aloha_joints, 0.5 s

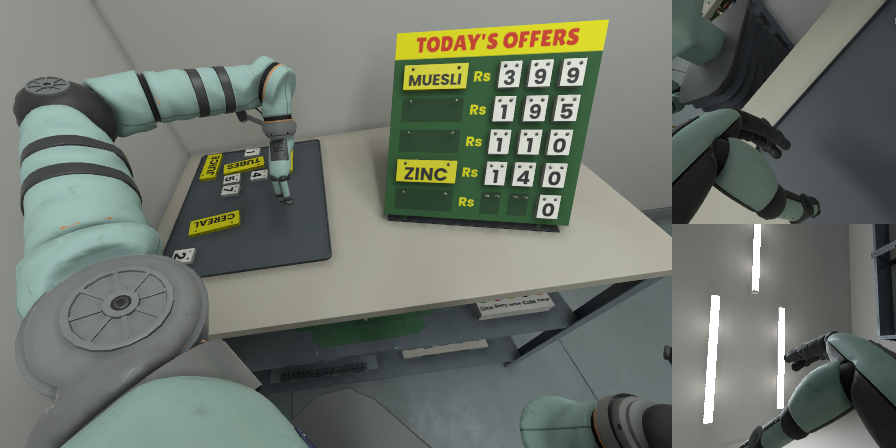R joints 10 11 -36 131 -134 -68 -128, 289 -112 315, 15 44 88, 5 -90 44, 81, tips 13 -10 103, 18 89 104, 3 90 105. L joints 80 98 -79 97 -95 114 19, 391 444 109, 14 16 -98, 73 65 21, 52, tips 12 -7 105, 17 -71 105, 3 -72 106. Torso joints 214. Base. Head 39 42. Camera 140 54 483, 46 47 -75, 62 -78 -10
[1.396, 1.718, -1.373, 1.695, -1.651, 1.984, 0.331, 0.65, 0.012, -0.007, 0.105, 0.017, -0.071, 0.105, 0.003, -0.072, 0.106, 0.176, 0.197, -0.625, 2.293, -2.338, -1.193, -2.229, 1.00, 0.013, -0.010, 0.103, 0.018, 0.089, 0.104, 0.003, 0.090, 0.105, 0.214, 0.000, 0.000, 0.000, 0.680, 0.733]

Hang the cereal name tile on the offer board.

[1.181, 1.881, -1.496, 1.460, -1.524, 2.016, -0.100, 0.65, 0.012, -0.007, 0.105, 0.017, -0.071, 0.105, 0.003, -0.072, 0.106, 0.177, 0.196, -0.623, 2.292, -2.336, -1.194, -2.228, 1.00, 0.013, -0.010, 0.103, 0.018, 0.089, 0.104, 0.003, 0.090, 0.105, 0.214, 0.000, 0.000, 0.000, 0.679, 0.733]
